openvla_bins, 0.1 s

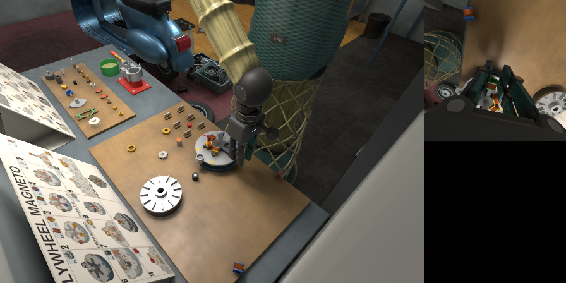R 81 37 720, -4 68 74, -74 47 -47, 21. Base. Camera 655, 3 -67 -74

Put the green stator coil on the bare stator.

128 129 129 128 128 128 1 128 128 128
